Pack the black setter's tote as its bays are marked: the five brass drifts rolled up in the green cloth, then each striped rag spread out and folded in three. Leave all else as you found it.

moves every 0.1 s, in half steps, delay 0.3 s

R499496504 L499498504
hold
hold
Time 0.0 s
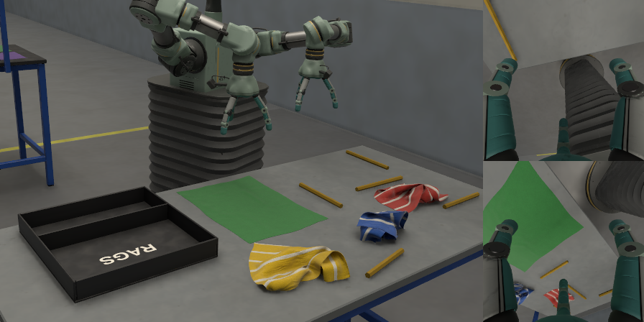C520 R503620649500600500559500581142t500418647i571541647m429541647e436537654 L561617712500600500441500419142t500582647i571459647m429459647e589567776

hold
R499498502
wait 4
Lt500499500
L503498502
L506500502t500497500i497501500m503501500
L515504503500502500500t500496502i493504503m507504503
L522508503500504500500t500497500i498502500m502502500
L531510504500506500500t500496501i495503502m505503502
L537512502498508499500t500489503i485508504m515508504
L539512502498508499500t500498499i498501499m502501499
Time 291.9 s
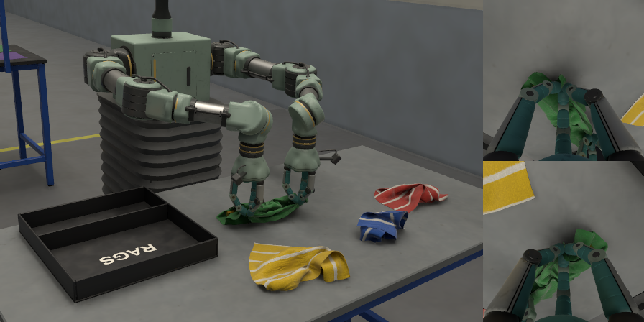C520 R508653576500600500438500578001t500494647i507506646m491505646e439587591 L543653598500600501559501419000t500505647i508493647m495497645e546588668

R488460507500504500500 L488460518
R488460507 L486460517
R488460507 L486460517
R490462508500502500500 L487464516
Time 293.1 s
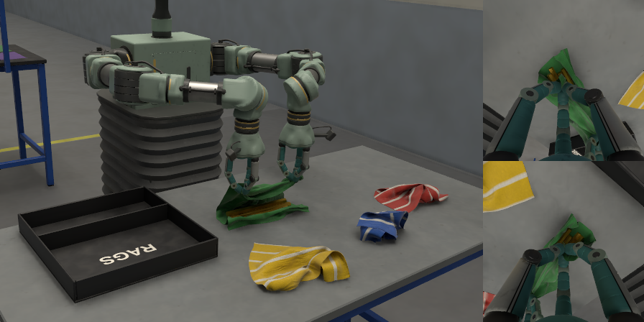C520 R505640578500600500440500580001t500494647i507506646m491505646e435579589 L539641603500600501559501419000t500505647i508493647m495497645e550580673

hold
L499498502
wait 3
R495494504 L497494505
R493490507 L495490508
R486484510 L492484516
R483478515 L490478522
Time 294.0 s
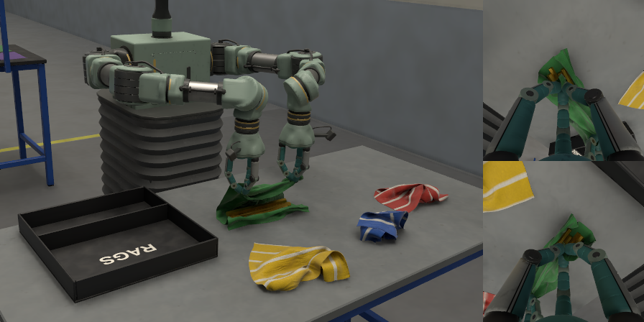C520 R505641578500600500440500580001t500494647i507506646m491505646e435579589 L539641603500600501559501419000t500505647i508493647m495497645e550580673

R478472519 L487472527
R476468522 L486470529
R474468521500502500500 L485468531
R473468523 L485468531
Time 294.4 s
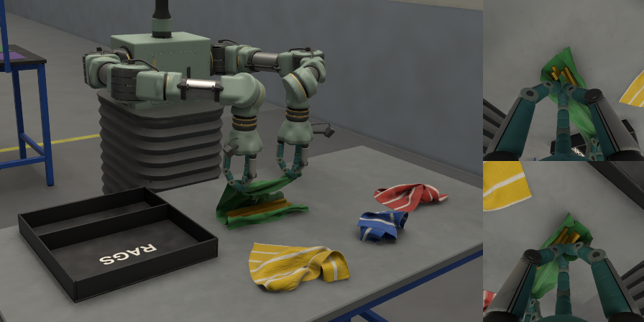C520 R503638579500600500440500580001t500494647i507506646m491505646e434578589 L538638605500600501559501419000t500505647i508493647m495497645e551579674

R474472526 L484470532499498502500
R473474528 L483474534
R473478530 L482480536
R472484532 L479484536500500500500
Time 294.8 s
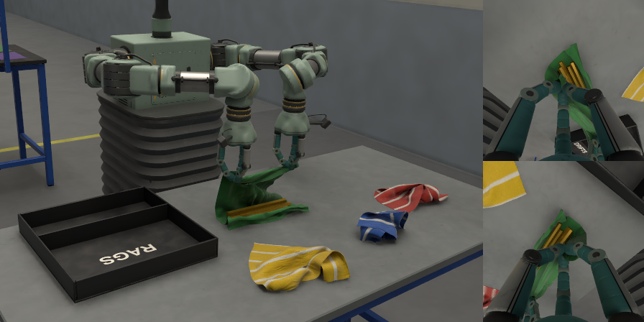C520 R500634583500600500441500581001t500494647i507506646m491505646e430575587 L536634609500600500559500419000t500505647i508493647m495497645e553576677

R472490532 L477490535
R471494534 L474494536
R471498534 L474498536
R473502535 L473502537
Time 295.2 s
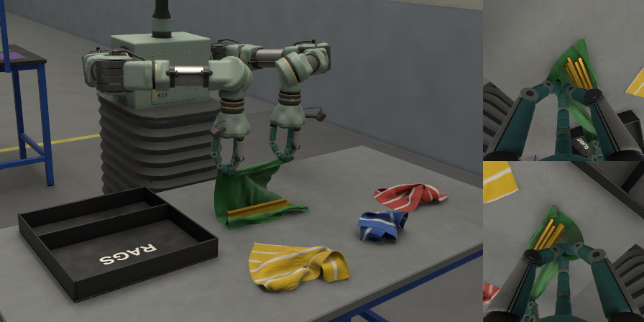C520 R495631587500600500441500581001t500494647i507506646m491505646e425573586 L533631615500600500560500420000t500505647i508493647m495497645e556574681

R473504537 L473504537
R474504536 L473504537
R474502536 L474502536
R475502531 L477502532
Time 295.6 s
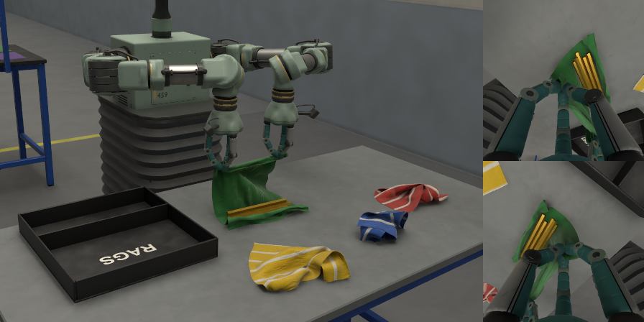C520 R491631593500600500441500581001t500494647i507506646m491505646e422573585 L529631620500600500560500420000t500505647i508493647m495497645e558574684

R478502526 L481502526
R485500519 L487502520
L491500513
R496498507
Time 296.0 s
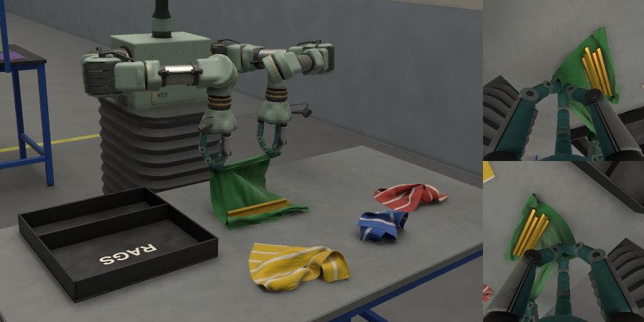C520 R487632598500600500441500581001t500494647i507506646m491505646e419574584 L525632626500600500560500420000t500505647i508493647m495497645e560575687

hold
hold
hold
hold
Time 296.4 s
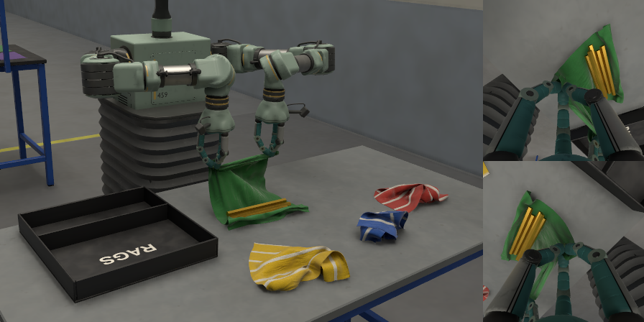C520 R486632599500600500441500581001t500494647i507506646m491505646e418574584 L524632627500600500560500420000t500505647i508493647m495497645e561575687

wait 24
R497500505 L497500505
R493504510499500497500 L493504510
R486510517 L488512518498500499500
R481516526498500496500 L482518524497500498500e507524507
R478522531497500498500 L478524531496502495500e507528507
R475526534497500498500 L475526534496502495500
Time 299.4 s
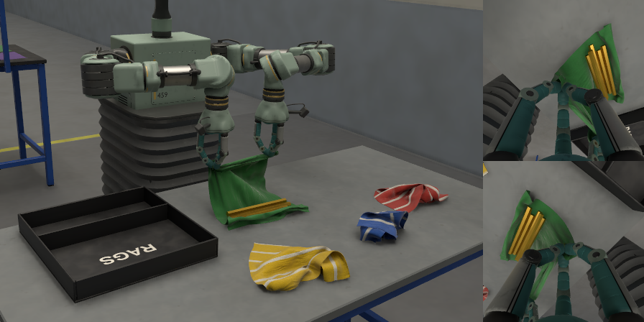C520 R486633600500600500441500581001t500494647i507506646m491505646e417575583 L523633628499600500560500420000t500505647i508493647m495497645e561576688

R475528534495500497500 L475528534
R475528534 L477530532497500498500
R477530532495500497500 L478532531495500497500
R478532531 L479534529
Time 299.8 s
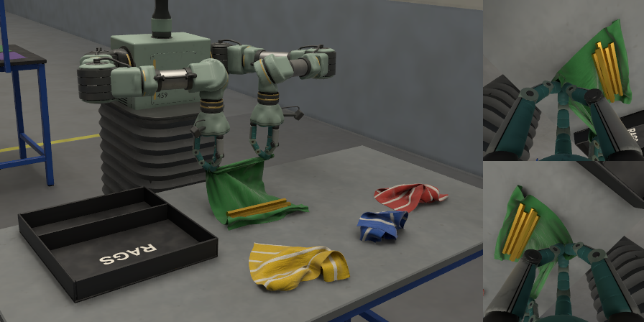C520 R483637605502600498441503581001t500494647i507506646m491505646e415579582 L520637632502600498559497419000t500505647i508493647m495497645e562580689

R480534527497500498500 L481534526495500497500
R482534524497500498500 L482534524
R484536521497500498500 L483534522497500498500
R485536519497500498500 L484534521497500498500
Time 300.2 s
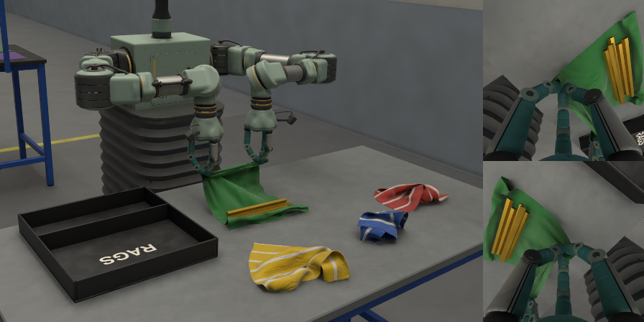C520 R480641609504600496441505580001t500494647i507506646m491505646e414581582 L517642637503600496559495419000t500505647i508493647m495497645e563583690

R485536519497500498500 L487536520
R486534517 L488534518497500498500
R488532518497500498500 L489532517497500498500
R489530517 L489530517497500498500
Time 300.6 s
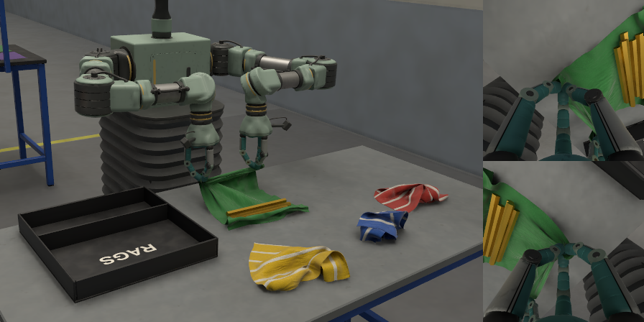C520 R477648612505600494441508580001t500494647i507506646m491505646e413586582 L514648640504600494559493420000t500505647i508493647m495497645e563588691

R490528515 L490528515
R490528512498500499500 L492528512
R492526509 L493526510
R493522507 L496524507
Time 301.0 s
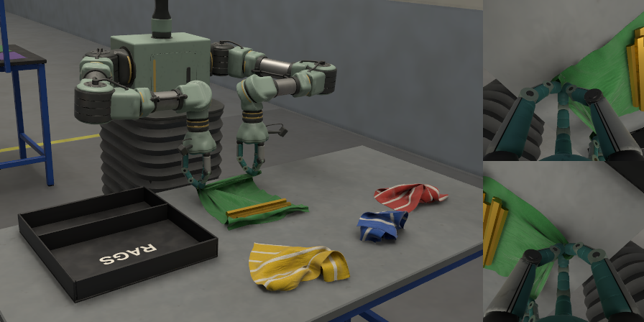C520 R475653615506600492441510580001t500494647i507506646m491505646e413590582 L513653642505600492559491420000t500505647i508493647m495497645e564592691

R496520507 L496522507
R496518507 L496518507
R497514505 L497514505499500497500
R495510504 L498508503
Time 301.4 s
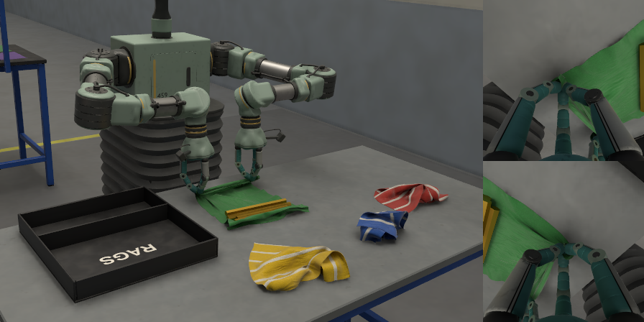C520 R474659616506599492441511580001t500494647i507506646m491505646e413594582 L512659644506600492559490420000t500505647i508493647m495497645e563596692

L498504503
L498500503500500500500
hold
L499498502
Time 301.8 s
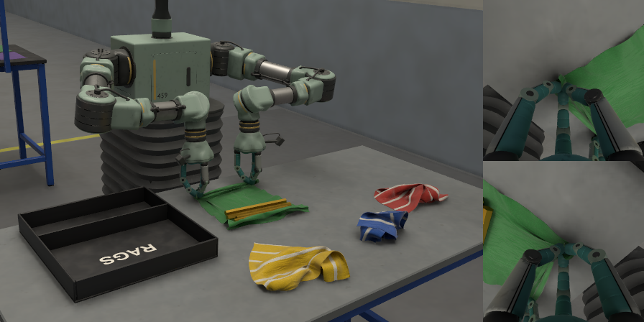C520 R474661617506599492441511580001t500494647i507506646m491505646e413595582 L512661644506599492559490420000t500505647i508493647m495497645e563597691

hold
hold
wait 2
L499498502
hold
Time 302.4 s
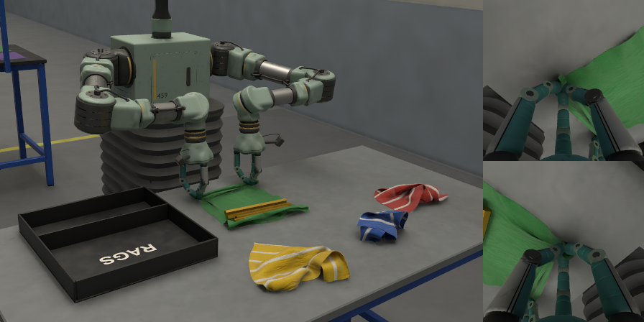C520 R474661617506599492441511580001t500494647i507506646m491505646e413595582 L511662644506599492559490420000t500505647i508493647m495497645e563597691

hold
Rt500524484i473483478m528484478 Lt500476483i472518476m524515479
R496498502t500513491i484489488m518490488 Lt500487491i482512488m514508490
R493498503502500501500t500499498i498497498m504498498 L499498504t500502498i497504497m500500499
R492498502t500495499i503500500m499501500 L498498506502500501500t500505500i501501500m495497502
R492498502502500501500t500492499i506503500m496504500 L499498509t500509500i505498500m491494502
R492498502502500501500i505503501m496504501 L499498509503500502500i504498500
R493498503503500502500t500493500i507504501m494505501 L499498509t500508500i506497500m493496501
R493498503m496503500 L499498509t500503500i503498500m497498500
R492498505503500502500t500496500i504502500m496502500 L499498509502500501500t500504500i505497500m496498500
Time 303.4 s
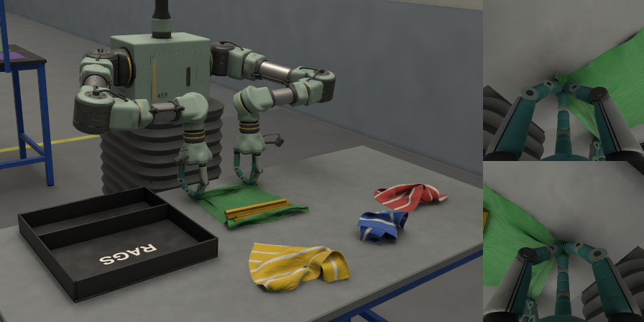C520 R473662617506600492441510580009t500487646i511506646m489506646e412595582 L511662645506600492559490420008t500512647i511494646m490494646e563597692

R491498506t500497500i503502500m496502500 L498498511503500502500t500503500
R489498510503500502500m497501500 L494500513t500503500i504498500m497498500
R488498511t500497500i503502500m497501500 L491500513503500502500t500503500i503498500m497498500
R487498516503500502500i502501500 L489498517502500504500
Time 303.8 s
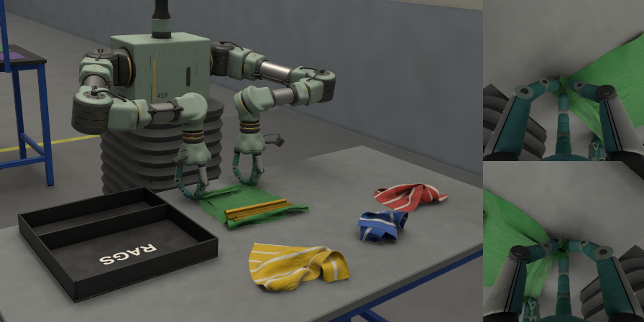C520 R472662617505600494441508580021t500482646i516509647m485509646e411596582 L511662646505600494559492420018t500518647i515492646m485491646e564598693

R486500517503500502500t500497500i503501500m498501500 L488498518504500505500t500503500i503498500m497498500
R485500519505500503500i502501500 L487498520i502499500m498499500
R484498521504500505500t500497500i503502500m497502500 L484498521505500503500t500504500i503498500m497498500
R483492522506500506500 L483492522505500503500
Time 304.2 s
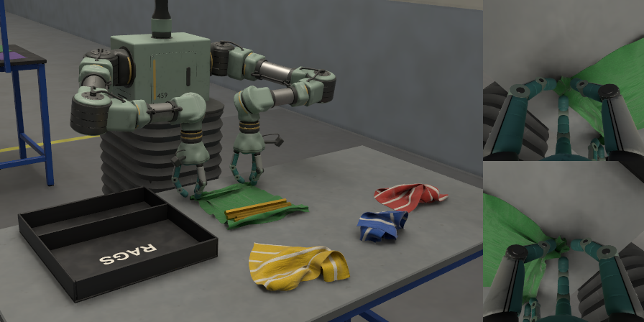C520 R470662619504600496441506580027t500478646i519511647m481511647e411596582 L510662648504600495559494419027t500521647i519489646m482489646e564598693

R485486523t500497500i502502500m497502500 L483486522505500503500t500503500i502499500m497499500
R489472517503500502500 L486472517
R493460510t500498500i502501500m498502500 L491460511t500502500i502499500m498499500
R497448505 L497448505502500501500
